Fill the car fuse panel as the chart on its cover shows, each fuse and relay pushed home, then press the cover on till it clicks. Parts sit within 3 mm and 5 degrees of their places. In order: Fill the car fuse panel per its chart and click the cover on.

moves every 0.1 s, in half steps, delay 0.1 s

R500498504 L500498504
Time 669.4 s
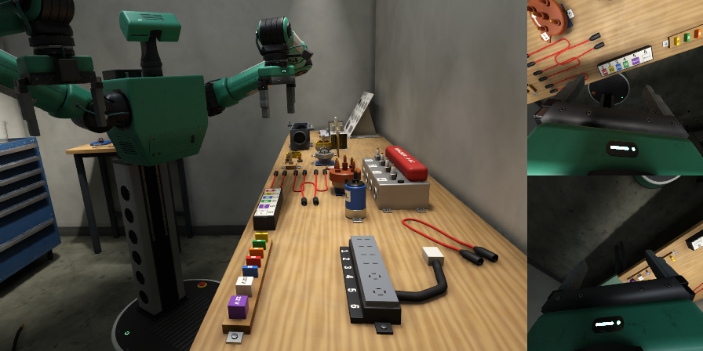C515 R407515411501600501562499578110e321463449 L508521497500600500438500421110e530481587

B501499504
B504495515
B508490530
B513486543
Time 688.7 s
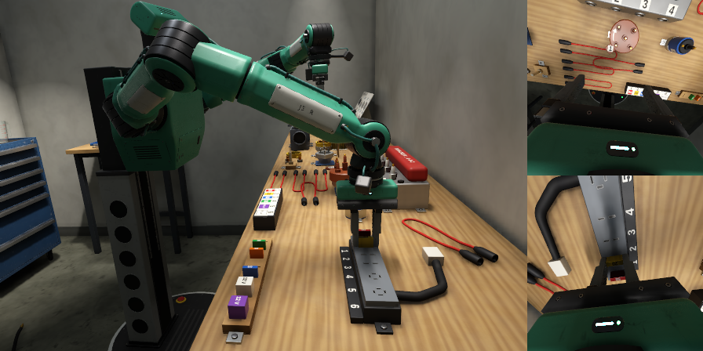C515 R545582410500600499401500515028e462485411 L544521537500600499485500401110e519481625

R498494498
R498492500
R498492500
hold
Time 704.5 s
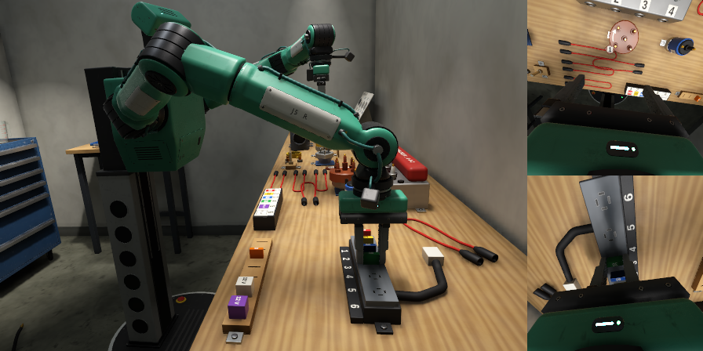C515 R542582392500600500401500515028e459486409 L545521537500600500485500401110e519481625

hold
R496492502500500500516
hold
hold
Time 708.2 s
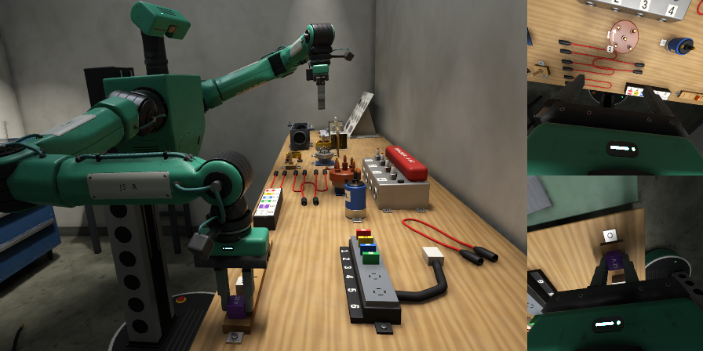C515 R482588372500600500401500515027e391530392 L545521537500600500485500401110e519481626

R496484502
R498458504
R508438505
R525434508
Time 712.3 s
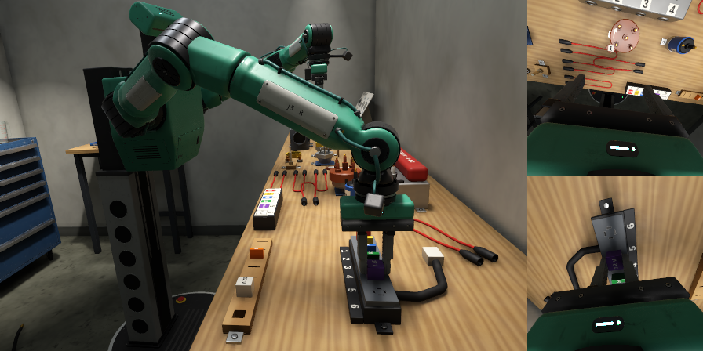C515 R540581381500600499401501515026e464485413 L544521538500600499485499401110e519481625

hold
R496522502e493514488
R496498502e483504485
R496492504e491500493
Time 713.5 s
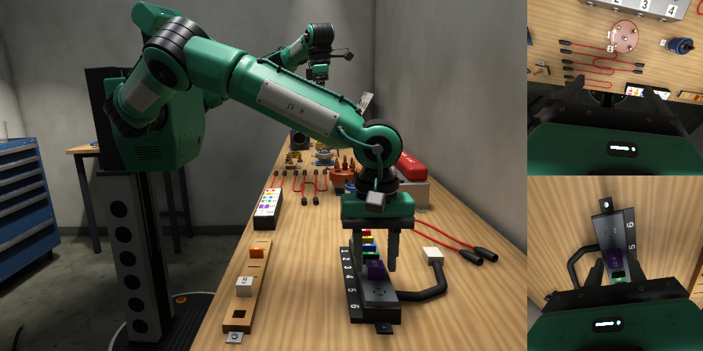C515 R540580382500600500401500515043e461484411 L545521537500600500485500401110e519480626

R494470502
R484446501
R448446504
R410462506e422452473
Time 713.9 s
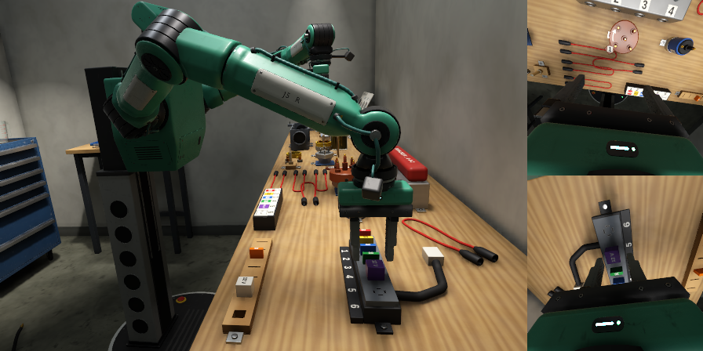C515 R533572382500600500401500515043e455478409 L545521537500600500485500401110e519480626

R390478505498500500500e408456470
R386490504e404468470
R386498506e402480473
R388498506e402488477
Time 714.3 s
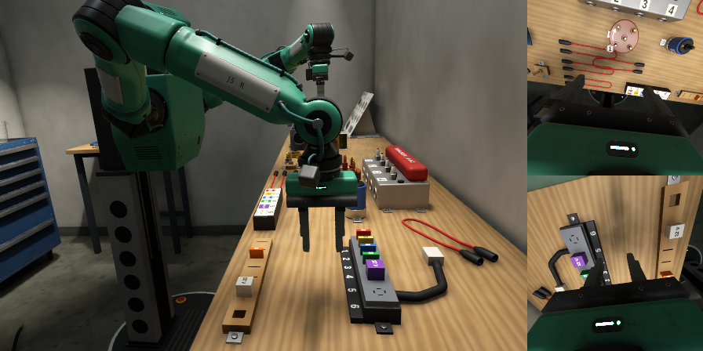C515 R513570384500600500401500515043e432470403 L544521537500600500485500401110e519480626

R388500506e400492481
R388508506e407496484
R398534505e427502489
R418556504
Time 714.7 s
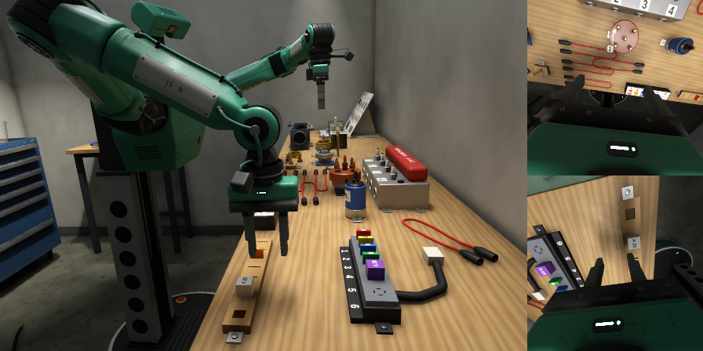C515 R488575385501600500401501515043e412469400 L544521537500600500485500401110e519480626

R450566503
R480562501
R494544502
R498522502
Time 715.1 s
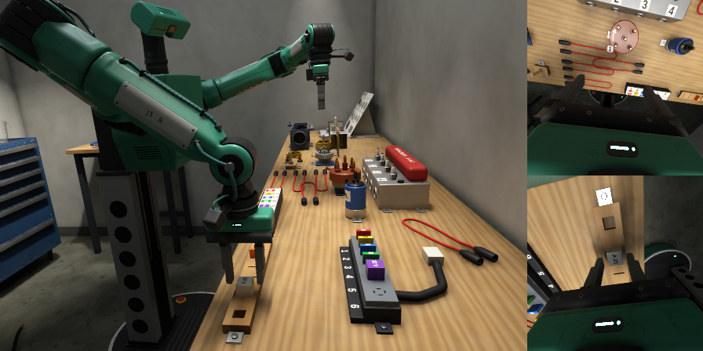C515 R484587386499600500401499515043e411475397 L545521537500600500485500401110e519481626

R498506502
hold
hold
hold
R498498502500500498460
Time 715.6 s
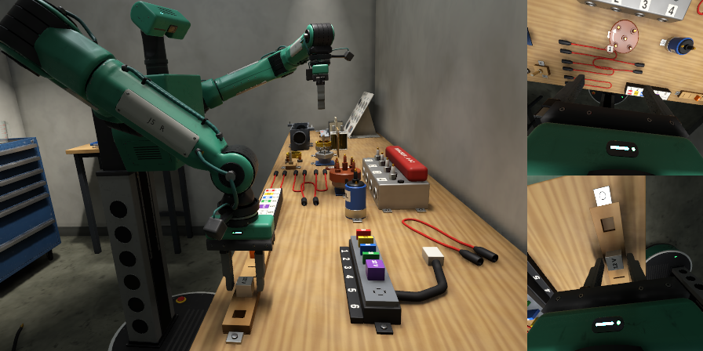C515 R484588386500600500401500515043e411475397 L545521537500600500485500401110e519481626

R498498502500500498460
R498496502500500500460
hold
R498492502e508494503
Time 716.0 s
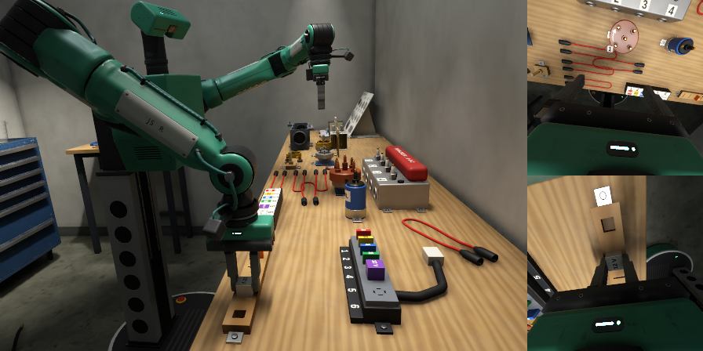C515 R484588386500600500401500515026e411476397 L545521537500600500485500401110e519481626

R498470502
R502444502
R522424497e503472512
R545422491
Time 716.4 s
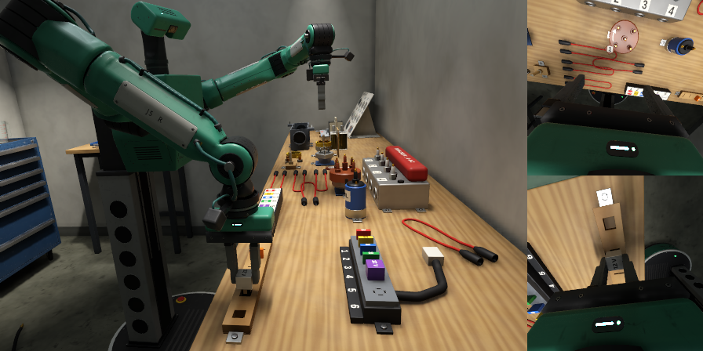C515 R486578385500600500401500515026e410470399 L544521537500600500485500401110e519481626

R571444483
R591468478e580512505
R599488475e599514511
R601496477e605518517
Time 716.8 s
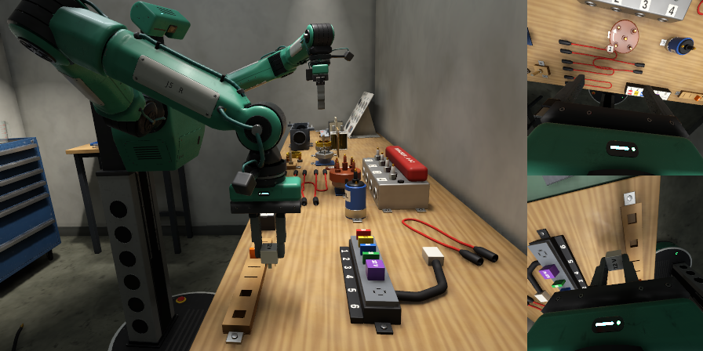C515 R502570380499600500401499515026e424471400 L545521537500600500485500401110e519481625

R601498479e608524521
R601498477e608530525
R601502477e610540531
R597506477e606552533
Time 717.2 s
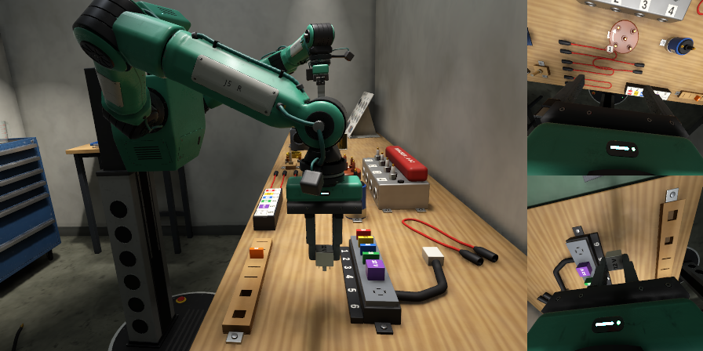C515 R523570374499600500401499515026e447477405 L545521537500600500485500401110e519480626

R577514483500500498500e590554530
R551522489
R526520494
R506512498
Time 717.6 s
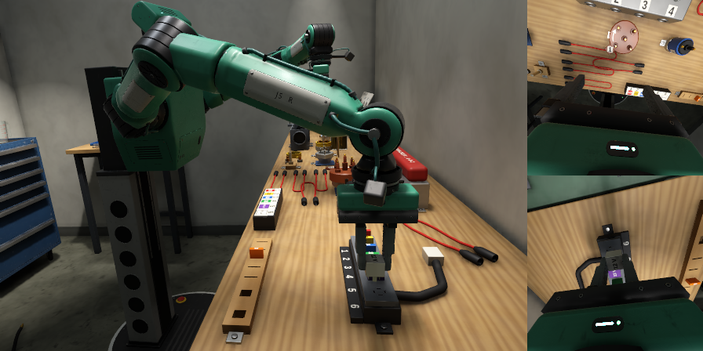C515 R538575370500600500401500515026e460486410 L545521537500600500485500401110e519480626

R498504502
R496500502
hold
hold
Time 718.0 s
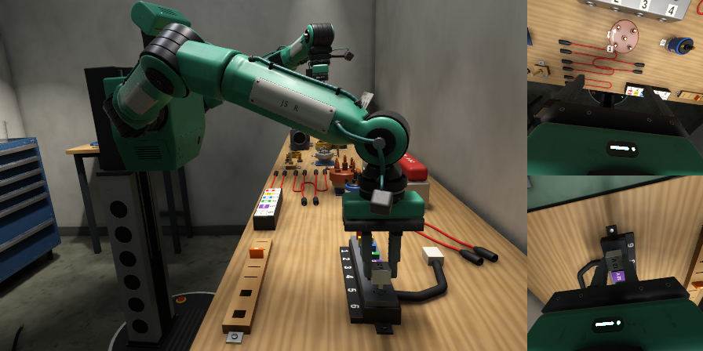C515 R538576370500600500401500515026e460487410 L545521537500600500485500401110e519480626

R496504502
R496512500
R496512502e513510507
R498510506e519506511
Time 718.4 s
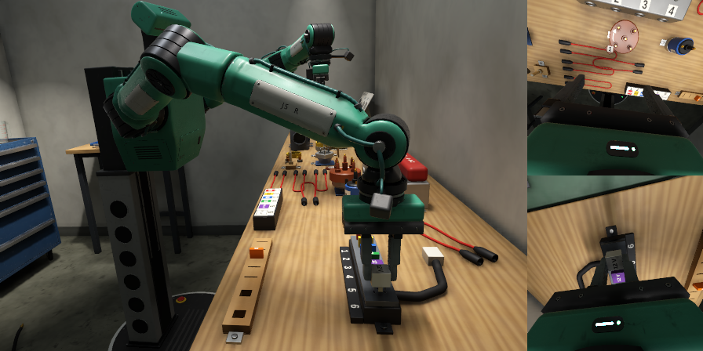C515 R538578370500600500401500515026e461488410 L545521537500600500485500401110e519480626

R498512506e523500518
R496520506e538498528
R495536508502500502500e560494552
R496538506502500502500e560500552
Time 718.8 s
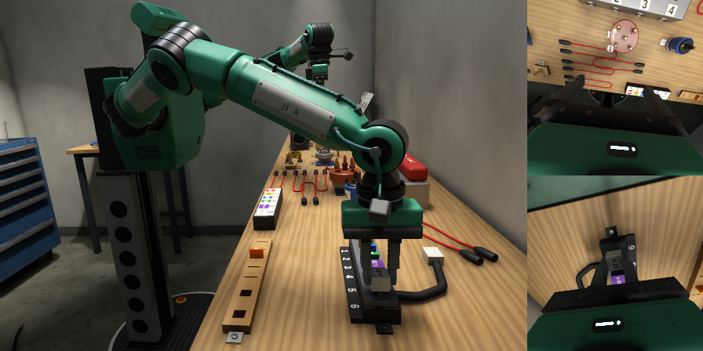C515 R538578370501600499401501515026e467484416 L544521537500600499485500401110e519480625

R496538504e534512528
hold
hold
R494538504
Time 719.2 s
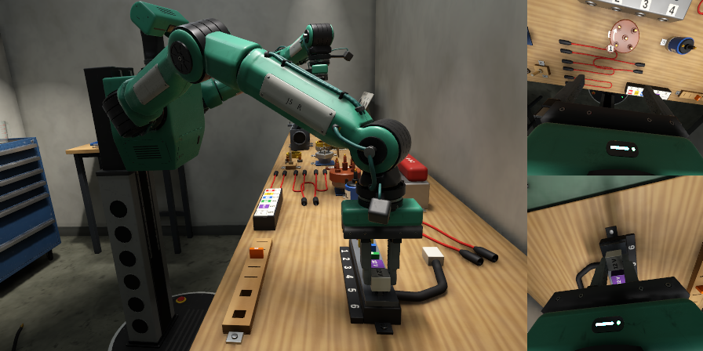C515 R538578370501600499401501515026e471483420 L544521537500600499485499401110e519481625

hold
R494526504
R494492504e485496489
R494468504e475488484
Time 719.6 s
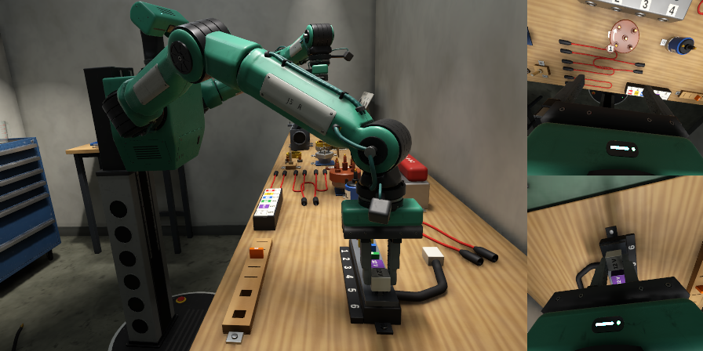C515 R539578370500600500401500515026e470482419 L545522537500600500485500401110e519481625

R496458502e481490487
R494466504e491498493
hold
hold
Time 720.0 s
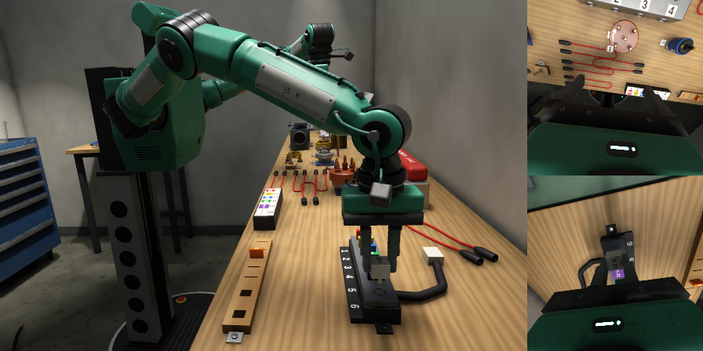C515 R538572370500600500401500515026e466479417 L544521537500600500485500401110e519480626

hold
hold
R496496502
hold
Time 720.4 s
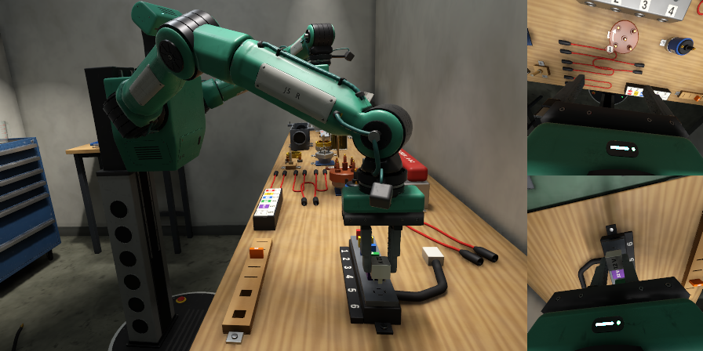C515 R538573370500600500401500515026e466479417 L545521537500600500485500401110e519480626

hold
hold
R498506502
R498512504
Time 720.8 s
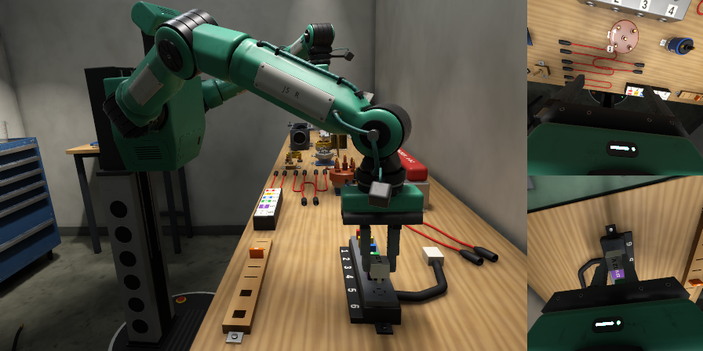C515 R538573370500600500401500515026e466480416 L545521537500600500485500401110e519480626

R498512504e501522492
R498508506e497520490
R496512504e502520494
R498518504e506524496
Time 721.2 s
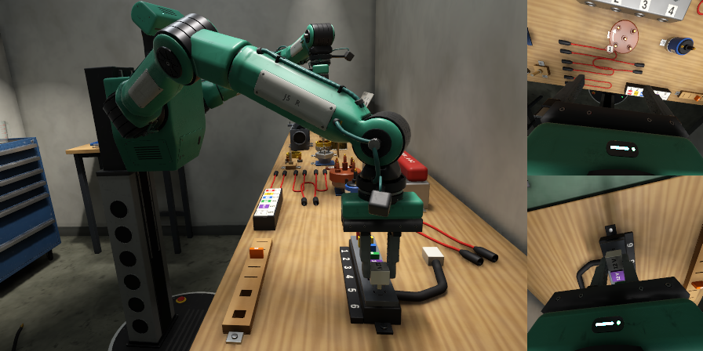C515 R538577370500600500401500515026e465482415 L545521537500600500485500401110e519480626

R498530502e514528501
R498538502e523526510
R496536502e525522512
hold
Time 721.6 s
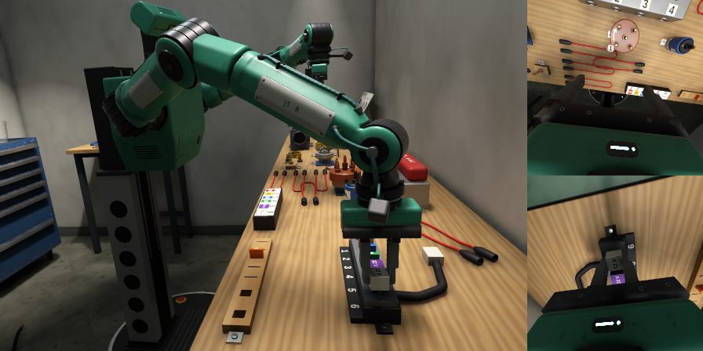C515 R538578370501600499401501515026e467484416 L544520538501600499485499401110e519480625

hold
hold
R496502500e491506493
R496472500e477494486
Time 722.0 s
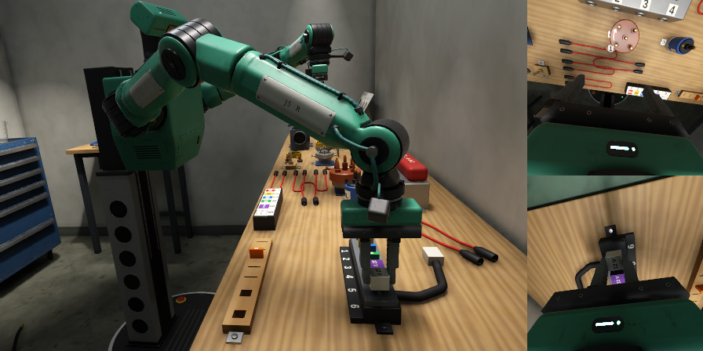C515 R538578370500600500401500515026e467484416 L545521537500600500485500401110e519481625

R496460500e477492486
R494460502e487494493
Re500504498
R498490504
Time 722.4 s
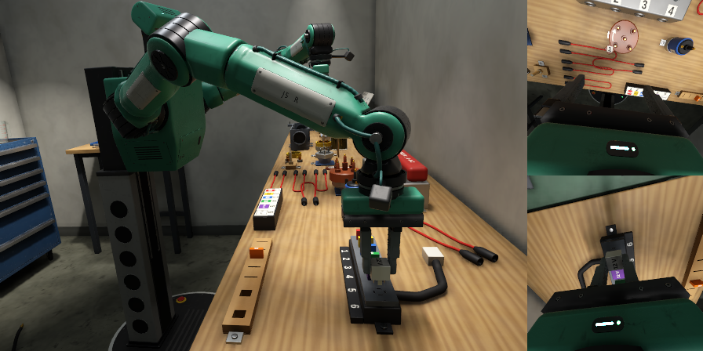C515 R538573370500600500401500515026e463482413 L544521537500600500485500401110e519480626

hold
hold
hold
hold
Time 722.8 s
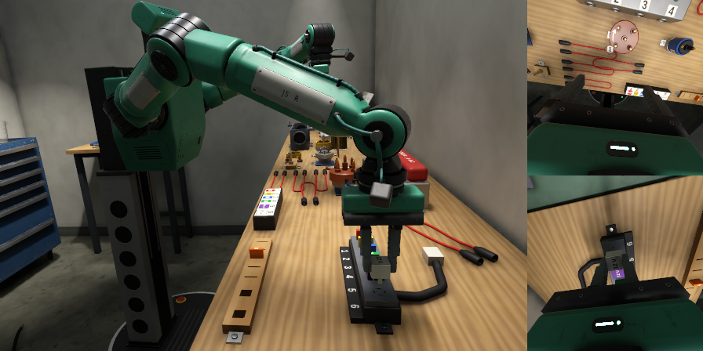C515 R538573370500600500401500515026e463482413 L545521537500600500485500401110e519480626

hold
hold
R498504502
R498512502
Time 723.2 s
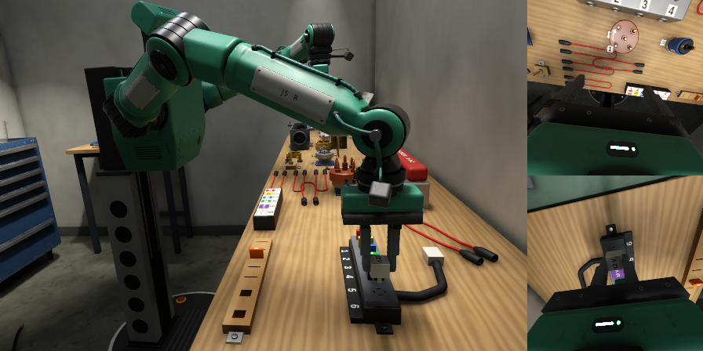C515 R538574370500600500401500515026e463482413 L545521537500600500485500401110e519480626

R496512504e502520494
R496510506e499520492
R496512504e502522494
R498518504e508524497
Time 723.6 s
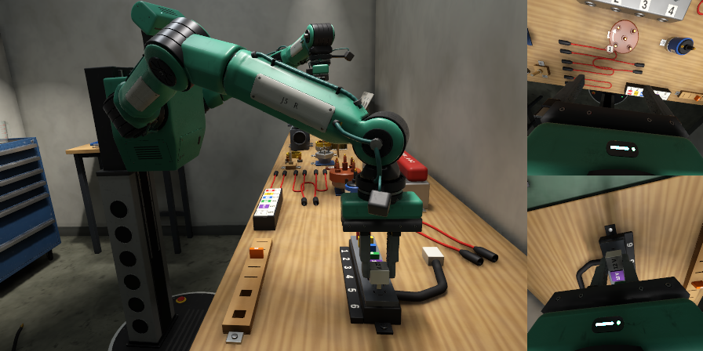C515 R538577370500600500401500515026e462485411 L544521537500600500485500401110e519480626

R498530504e518522507
R498540502e544508533
R496536502e544504535
R498536500500500502500
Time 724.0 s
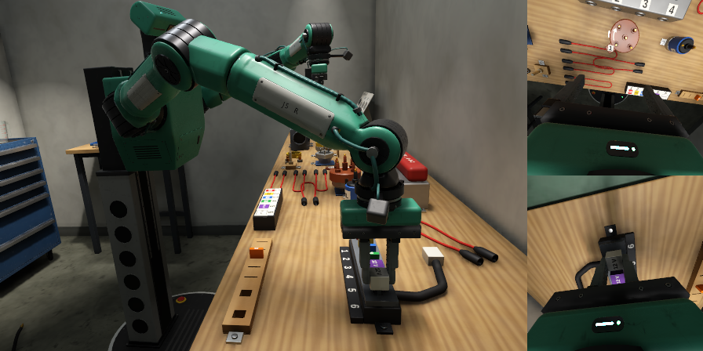C515 R538578371501600498401501515026e467484416 L544521538500600499485499401110e519480625

hold
R496536500
R496530500
R496502500e491504491
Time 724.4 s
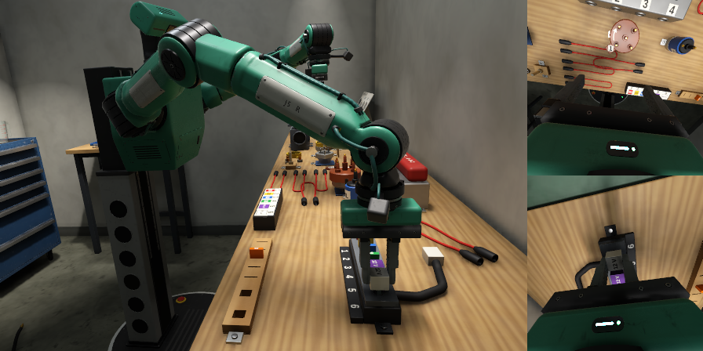C515 R538578371500600499401501515026e468484416 L544521537500600499485499401110e519481625

R496470500e477492486
R496458500e479492487
R494460502e489496493
Re500504498
